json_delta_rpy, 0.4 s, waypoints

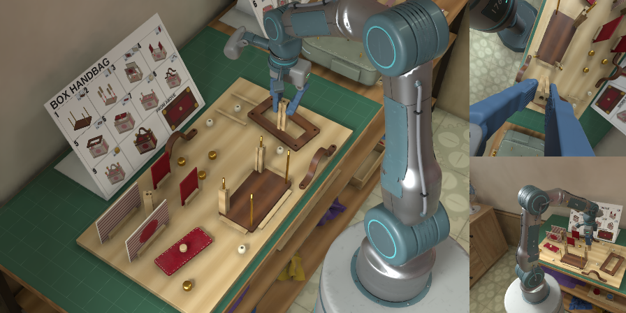R 461 -110 249, 1 0 -100, 95 30 1, 19. Camera -260 774 1404, 45 -46 -76, -71 -70 0

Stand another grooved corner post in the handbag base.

{"arm": {"position": {"x": -50.1, "y": 30.6, "z": 3.7}, "rotation": {"roll": 0.1, "pitch": 0.6, "yaw": -7.6}, "grip": 0.00}}
